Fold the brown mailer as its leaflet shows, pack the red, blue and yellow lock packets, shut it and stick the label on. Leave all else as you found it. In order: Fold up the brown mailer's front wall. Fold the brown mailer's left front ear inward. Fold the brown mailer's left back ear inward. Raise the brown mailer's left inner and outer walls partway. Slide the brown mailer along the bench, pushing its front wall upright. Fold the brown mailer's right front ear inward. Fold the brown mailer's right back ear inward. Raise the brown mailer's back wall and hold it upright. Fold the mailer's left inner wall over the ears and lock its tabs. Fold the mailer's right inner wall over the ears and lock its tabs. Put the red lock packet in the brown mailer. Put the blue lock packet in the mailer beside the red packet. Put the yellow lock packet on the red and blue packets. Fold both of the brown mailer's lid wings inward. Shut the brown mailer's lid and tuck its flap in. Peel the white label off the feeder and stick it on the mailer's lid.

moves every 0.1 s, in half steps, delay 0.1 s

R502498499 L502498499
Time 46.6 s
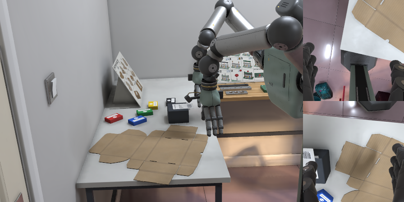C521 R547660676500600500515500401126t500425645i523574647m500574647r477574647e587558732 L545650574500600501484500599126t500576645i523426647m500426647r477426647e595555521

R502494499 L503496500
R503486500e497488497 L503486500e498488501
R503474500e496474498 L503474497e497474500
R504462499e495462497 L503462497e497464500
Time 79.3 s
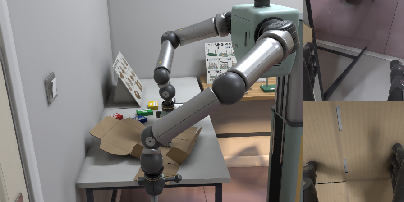C521 R506699649500600500469500405126t500425645i523574647m500574647r477574647e515593714 L490704531501591541499541409126t500576645i523426647m500426647r477426646e552593512

Rr500498501
hold
hold
Rm500497501 L501500504
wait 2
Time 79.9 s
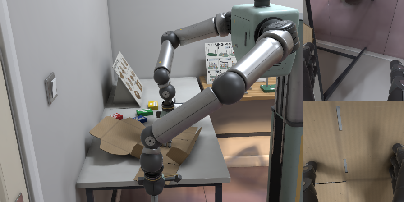C521 R506699649499600500469500405126t500425645i523574647m500574647r477574647e515593714 L490704531501591541499541409126t500576645i523426647m500426647r477426646e552593512

Ri500495502
Ri500495501r500499500
L501506502503500500500
L505522503506498500500
Rt500509504 L508538503508498501500
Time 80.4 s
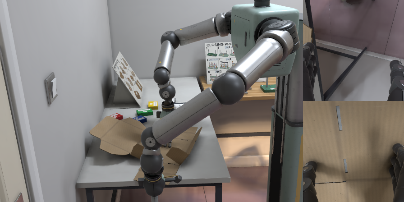C521 R506699649499600500469500405126t500425645i523574646m500574647r477574646e515593714 L490705531501591542499542409126t500576645i523426647m500426647r477426646e551593512

L508548503511498501500
Ri500495502 L509546513513498499500
L512534529510498499500
L516520539506500500500
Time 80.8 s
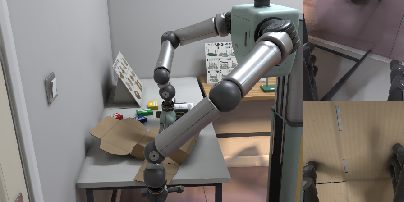C521 R506699649500600500469500405126t500424645i523574646m500574647r477574646e515593714 L493715533501587549500549413126t500576645i523426647m500426647r477426646e550601517

L514508541
Rt500509503 L511490530
L507470517e512474474
Ri500495503 L502454511497502500500
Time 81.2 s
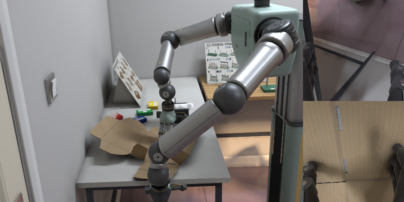C521 R506699649500600500469500405126t500425645i523574646m500574646r477574646e515593714 L495715541500586551500551414126t500576645i523426647m500426647r477426646e553603515

L498444513494504500500
Rr500499501 L495438518494506500500
Rt500508503 L493436522493508501500i500499499
L490440528493508501500
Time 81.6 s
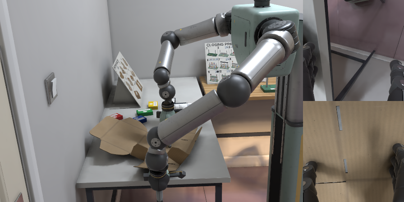C521 R506699649500600500469500405126t500425645i523574647m500574646r477574647e515593714 L494703543502588547497547412126t500576645i523427647m500426647r477426646e555594509

Ri500495502 L489444530493510498500
L488446537492514499500
L486448542490516501500i500497499
Ri500495501 L486454544492516499500
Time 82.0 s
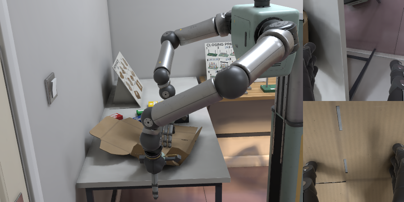C521 R506699649500600500469500405126t500425645i523574647m500574646r477574647e515593714 L492691550505591541489542410126t500576645i523427647m500426647r477426646e553587508

L487460549492518499500
L489464555493518501500
L493470559493516501500
L500476561496514501500i500497499
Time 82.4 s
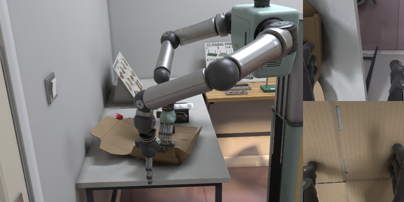C521 R506699649500600500469500405126t500425645i523574646m500574646r477574647e515593714 L489683560509593535477536410126t500576645i523427647m500426647r477426646e547582513

L506482561497510500500e480490523
Rr500499500 L513488560e486492518
L516492561498500501500
Ri500495502 L516498555
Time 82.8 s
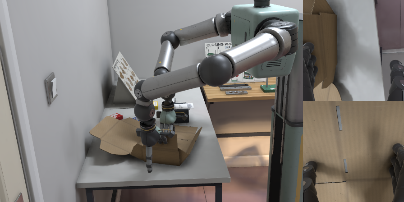C521 R506699649500600500469500405126t500425645i523574646m500574646r477574647e515593714 L491679573511594532471534411126t500576645i523426647m500426647r477426646e543580517

L514502543500500500500
L510502526
Rt500507503 L505502512
hold
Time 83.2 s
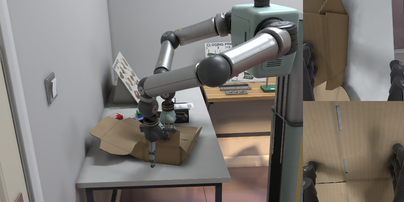C521 R506699649500600500469500405126t500425645i523574646m500574646r477574646e515593714 L494679581511594532471534410126t500576645i523425647m500426647r477426646e542581519

Li500499499
hold
L498482494
Rm500497502 L494450481500502500500i500500501
L498426486500514503500i500501501
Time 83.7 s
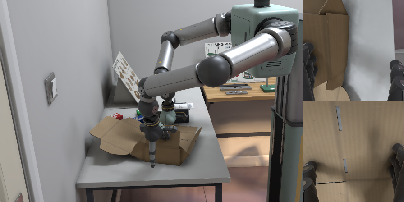C521 R506699649500600500469500405126t500424645i523574646m500574646r477574646e515593714 L493678581511594532471534411126t500576645i523425646m500426647r477426646e542580518

L512422508497534505500
L525438534494550508500
Rr500500501 L531458553492560509500e469456538
L533484556492560509500
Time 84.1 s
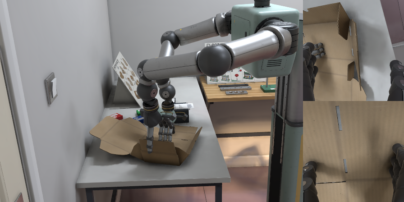C521 R506699649500600500469500405126t500424645i523574647m500574647r477574646e515593714 L496663582513595528450531419126t500576645i523426647m500426647r477427646e541571518

L538502555495562510500
Rm500496501 L542518551495562510500
L545526548494560511500
Rr500499500 L545532548494560511500
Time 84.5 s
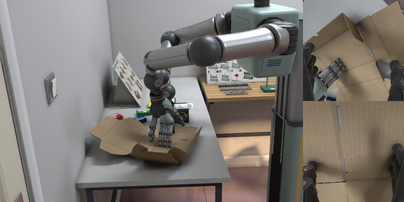C521 R506699649500600500469500405126t500425645i523574646m500574647r477574647e515593714 L504663593516597517417522449126t500576645i523426647m500426647r477427646e535567527

Rt500507502i500496502 L545534548495560510500
Rm500497501 L545534548495560510500
L547534547494560511500e473500561
L545544545494558511500
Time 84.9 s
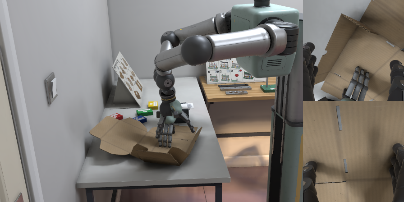C521 R506699649500600500469500405126t500424645i523574647m500574647r477574647e515593714 L514670603513599506401514491126t500576645i523426647m500426647r477427646e530568537

Ri500495502 L541560547495554510500
Rt500507503m500496501 L530582540497540505500
L510604526
L492590515500504500500
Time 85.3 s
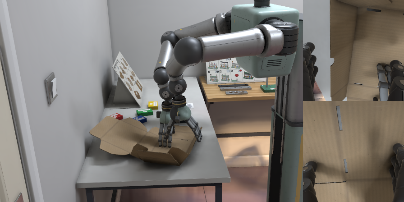C521 R506699649500600500469500405126t500424645i523574647m500574646r477574647e515593714 L522683613507600498405507529126t500576645i523426647m500426647r477427646e525574552

L481546509
L475514508501500502500
L471506509m500502501
Rt500507503 L473514508m500505502
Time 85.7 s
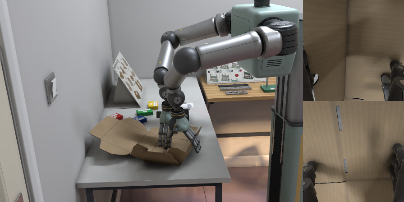C521 R506699649500600500469500405126t500424645i523574647m500574646r477574647e515593714 L520695616508600497405508531126t500576645i523423645m500422645r477424645e524582557

L484520503i500505502m500506502r500502502
L494518500
L499520498i500504501
Rm500496502 L499518498m500502501r500502501
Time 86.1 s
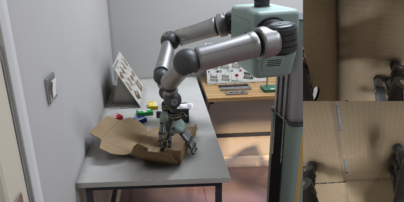C521 R506699649500600500469500405126t500424645i523574647m500574646r477574647e515593714 L516698617507600498405507531126t500576645i523426647m500427647r477425646e524584559

Rt500507503r500498500 Lr500503501
Lt500499500
L499514498i500499500r500502500
Lm500499500
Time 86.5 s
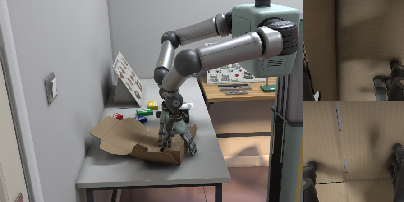C521 R506699649500600500469500405126t500424645i523574647m500574646r477574646e515593714 L516699617504600499405504531126t500576645i523428647m500428647r477426647e524584558

Li500499500
Rr500499501 L499512498496498493500i500499500
R502518499502496499500 L500512497496496493500
R499518496502492499500 L502512493498492491500m500501500r500499500
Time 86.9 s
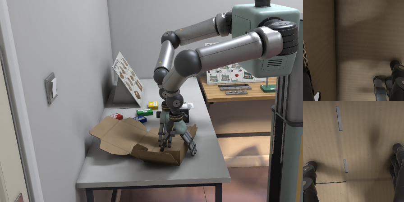C521 R506699649500600500469500405126t500424645i523574647m500574646r477574646e515593714 L516699617503600499405503531126t500576645i523426647m500426647r477427647e524584558

R494518490503488500500r500499501 L504512489498488491500
R490518482503484500500m500497502 L504512483496484493500t500498501
R487520476503478497500 L504510478496478493500
R485520471504474499500m500500501 L505510472496474493500t500496502m500499500
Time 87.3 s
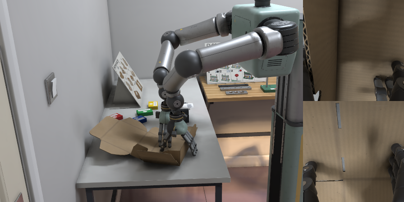C521 R505699648499600499475499403126t500424645i523572648m500571648r477572647e514593712 L517699617504600500403503525126t500578643i523426647m500427647r477426647e525585557

R484520466504472499500i500498500r500502499 L508510469496472493500t500494503
R485520465504470499500i500499500m500501499r500503499 L511510470496470493500
R485520465504468499500m500502499 L510508472499470493500t500492504
R488520465504468499500m500502499r500503499 L510508472499472493500t500491504
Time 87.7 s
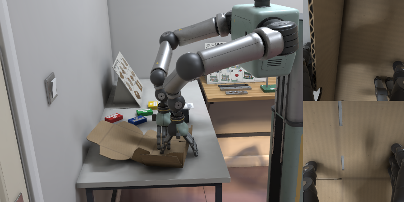C521 R501699642499600499490499400126t500424645i523572647m500571648r477572647e512592706 L518700613504600500400504509126t500580643i523426647m500426647r477426647e526586552

R488520465504470499500i500499500m500502499r500503499 L509508474496472493500t500490505e505504485
R489520470503474500500i500500501m500502499 L509508476496474493500t500489505r500501500e503504492
R490520474503478500500i500500501m500502499 L508510479499478493500t500488505
R494520478503480500500m500502499 L507510481499482493500t500488505
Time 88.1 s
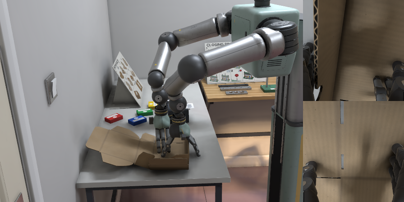C521 R498699635500600500507500400126t500425645i523573647m500573647r477573647e511592698 L519699610503600501400503492126t500579643i523426647m500426647r477426647e527587548

R495520483503484500500i500499500m500502499 L507510483498486491500t500487505
R498520489t500506502m500502499r500503499
Lt500487505
Rm500503500 Lt500486505
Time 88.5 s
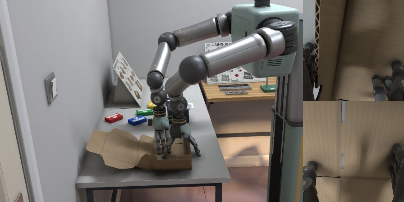C521 R496699633500600500515500401126t500425645i523574647m500573647r477574647e511591695 L519699608503600501401503485126t500578644i523426647m500426647r477426646e528587546

Ri500499500 L506510489
Lt500486505
R500520494499494498500r500503498 Lt500486505
R502520496493494498500m500501499 Lt500485505
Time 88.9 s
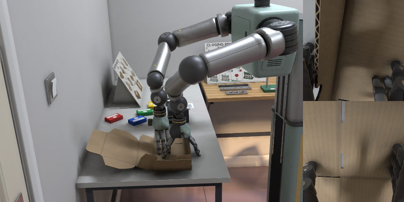C521 R496699633500600499515499401126t500424645i523574646m500574647r477574647e511591695 L519699608503600501401503485126t500577644i523426647m500426647r477426646e528587546

R500520497492494499500
R497520497493492498500i500501500r500501500 L509510489
R493520495493488498500r500498501 L511510488r500501501
R491518492493484498500 L511510488
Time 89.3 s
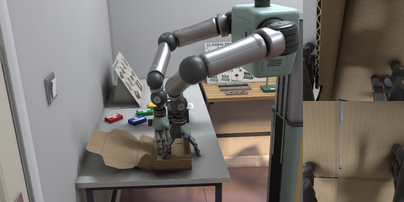C521 R496699632501600499517498401126t500421643i523573647m500575646r477577645e511592695 L519699608503600501401503485126t500576645i523426647m500426647r477426646e528587546

R489518488492480499500t500511505i500501500r500497501 L511510485t500486505
R490518485492478499500t500512505 L512510484t500485505
R490518485493478498500t500513506r500498501 L514512482
R491518484493478498500t500514507 L514512485
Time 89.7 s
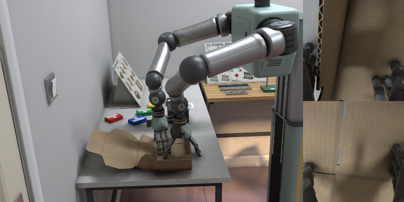C521 R495699631501600498526498404126t500420643i523573647m500575646r477573647e511591694 L520699607503600501401503485126t500576645i523426647m500426647r477426647e528587545

R491518484494480500500t500515507i500501500m500500499e501500492 L512512487
R494518487493484498500t500516506 L512516487
R496520490493488498500t500517506i500501500r500501500
Rt500517506m500500501r500502500
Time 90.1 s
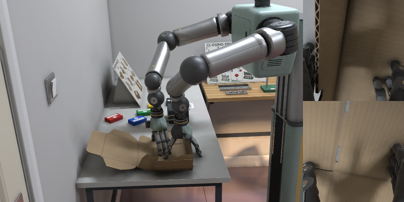C521 R494699630501600498534498406126t500421644i523574647m500575646r477572647e510590691 L521699607502600501401502484126t500577644i523426647m500426647r477426647e529587544

Rt500518506 L509516489501496489500
Rt500519506m500499501 Lt500484506
Rt500519506r500502499 Lr500499500
R502502496493494498500t500520506 Lt500483506r500499500
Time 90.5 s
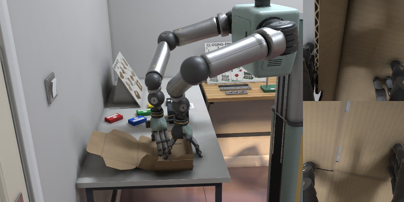C521 R494699630500600499534499406126t500421643i523575647m500575646r477573647e510589691 L521700607502600501401502484126t500577644i523426647m500426647r477426647e529587544

R511474506494498500500m500498501 Lr500501500
R528450529496506501500t500517505
R546438561500518506500t500501501i500499500
R557438577504526507500t500489497m500500499r500499500e506464583
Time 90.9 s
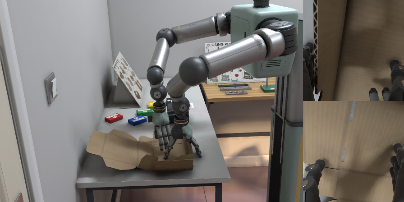C521 R497692634499600498530498405117t500439649i523575647m500574647r477575646e510587697 L520699606501600501401501484126t500576645i523426647m500426647r477426647e529587544

R561442582507528508500t500487496m500501500
R561448579508526509500t500489496e509456559
R566454578508526509500e507442544
R577464573508520506500e504440529
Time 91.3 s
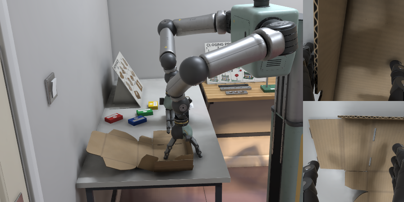C521 R510680652491600502510503401126t500427646i523574647m500575647r477574647e512578714 L521699606501600501401502484126t500576645i523426647m500426647r477426647e529587544

R591480564507512502500m500499500e504468523
R598492557506504500500e506496519
R603498554504500499500e506508510
R581518541504500499500
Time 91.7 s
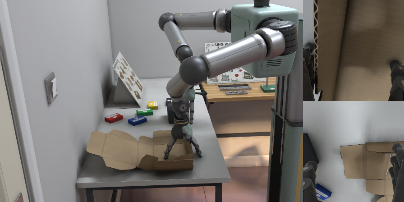C521 R530676666489599507502507400126t500425645i523574647m500574647r477574647e513571720 L521700606501600501401502484126t500576645i523426647m500426647r477426647e529587544

R537550521
R501570504
R482572500e514558519
R465552496 Lr500500501
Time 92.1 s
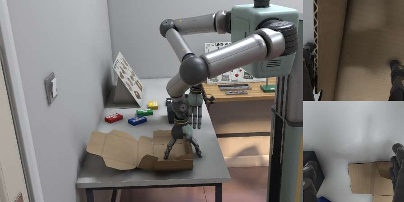C521 R536687671489599508502509400126t500424645i523574647m500574647r477574647e514579721 L521699606501600501401502484126t500576645i523426647m500426647r477426647e529587544

R443526489 Lr500500501
R431506476 Lr500500501
R432500459497500500500 Lr500501500
R443502444496500495500
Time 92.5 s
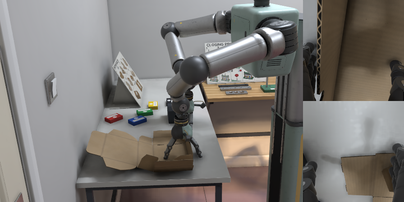C521 R524692668490599508502509400126t500424645i523574647m500574647r477574647e515583722 L521700606501600501401502484126t500576645i523426647m500426647r477425647e529587544

R452502436496500490500r500501500 Lt500483506
R465502430497500487500e482500446
R482502425498500489500e483504438
R499500429498502491500i500505498e487508440
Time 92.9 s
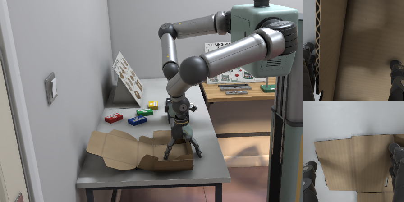C521 R515693655497600506503506400126t500424645i523568649m500573647r477574647e512583714 L521700606501600501401501484126t500576645i523426647m500426647r477426647e529587544

R517500450i500508497
R520500472i500507497 Lt500484505r500501500
Ri500506498
R492496507
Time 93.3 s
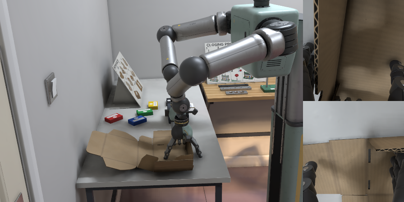C521 R517693645500600505502505400126t500424645i523573647m500573647r477574647e510585704 L521700606501600501401501484126t500575645i523426647m500426647r477426647e529587544

R473494524i500505498
R465490552501500507500
R476488585503502516500i500501499
R470480590503514516500i500498501
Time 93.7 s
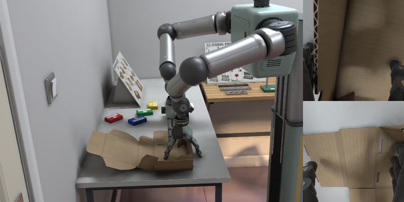C521 R511692653497600506502506400126t500424645i523578645m500574647r477574647e511583710 L521700606501600501401501484126t500575645i523426647m500426647r477426646e529587544

R440470571504532507500i500497501e513466555
R412464548503542500500 Lt500484505
R400462535503546497500i500498501
R397472522502542496500
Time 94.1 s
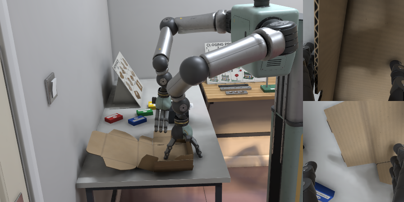C521 R497686668494599509477508403126t500424645i523575646m500574647r477574647e514577722 L521700606501600501401501484126t500576645i523426647m500426647r477426646e529587544

R392488507502534499500
R400502498502526499500
R418506492501518502500e485508449
R445520492500510503500e487510455
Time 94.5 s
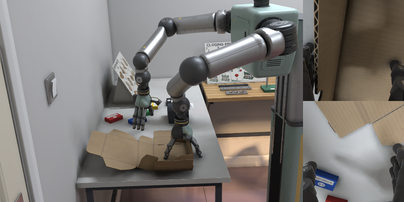C521 R475684670499599511455509411126t500424645i523574647m500574647r477574647e512576717 L521700606501600501401501484126t500576645i523426647m500426647r477426646e529587544

R478542496e494524468
R497544500e498528483
R503524500
hold
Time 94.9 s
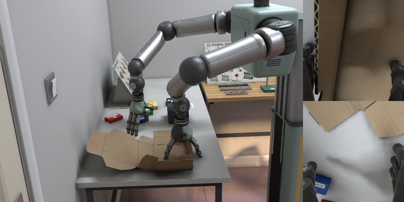C521 R470691670498599511452509413126t500424645i523574647m500574647r477574647e511580710 L521700606501600501401501484126t500576645i523426647m500426647r477426646e529587544

hold
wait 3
Lr500500501
R500498497
hold
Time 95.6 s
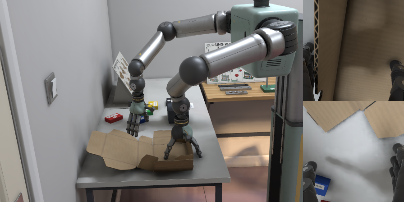C521 R470691670498599511452508412126t500424645i523574647m500574647r477574647e511580710 L521700606501600501401501484126t500576645i523426647m500426647r477426646e529587544

hold
hold
R506512498 Lr500502500
R510522496
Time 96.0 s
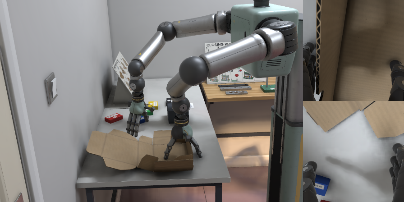C521 R470691670498599511452508412126t500424645i523574647m500574647r477574647e511580710 L521700606501600501401501484126t500576645i523426647m500426647r477425647e529587544

R520514496
R527494495
R543480491500494500500
R553472485502486499500
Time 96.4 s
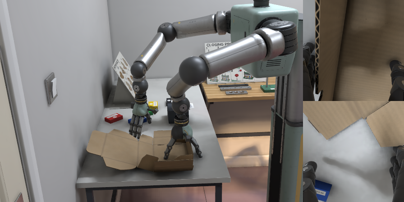C521 R474693669497599511452508413126t500424645i523575647m500574647r477574647e511582711 L521700606501600501401501484126t500575645i523426647m500426647r477427647e529587544

R554474474500466497500i500499500 Lt500485505
R545482469499450498500 L506516492t500486505
R535496461499440498500i500498501
R524502455498442501500i500499501e492490475
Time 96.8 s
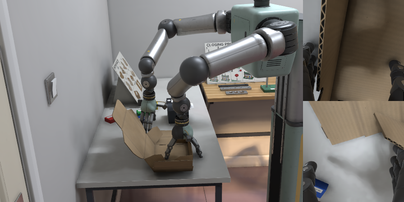C521 R483688664495600508476507403126t500424645i523574647m500574647r477574647e512578715 L521699606501600501401501484126t500574645i523426647m500426647r477426647e529587543

R522504446498460501500 Lt500487505
R520504440497478500500
R513510436i500501499 Lt500488504r500499500
R503516436
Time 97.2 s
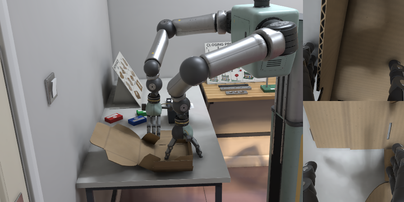C521 R487689653493600505502505400126t500424645i523573647m500573647r477569649e510578709 L521699606501600501401501484126t500574646i523426647m500426647r477426647e529587543

R493520453r500506497
R492516475r500505498 Lt500489504
R508492506r500504498 Lr500502501
R524466537
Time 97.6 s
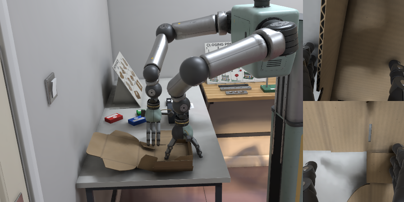C521 R487693644493600505502505400126t500424645i523574647m500573647r477575646e509581700 L521699606501600501401501484126t500574646i523426647m500426647r477425646e529587543

R528464577503500500500e511468573
R526472602506500500500r500499500e517468583 Lt500490503
R527458601r500498501e524462588
R529438584500498500500r500498501
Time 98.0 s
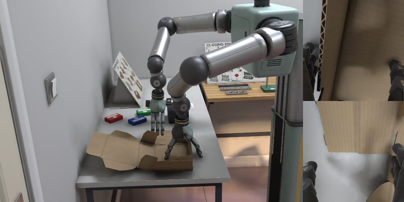C521 R493685662492599507502507400126t500424645i523574647m500573647r477576645e511575714 L521699606501600501401501484126t500575645i523426647m500426647r477426647e529587544

R519440552487484503500 Lr500501500
R509458519473468508500 Lt500490504
R499480498464458510500
R492496488461456510500
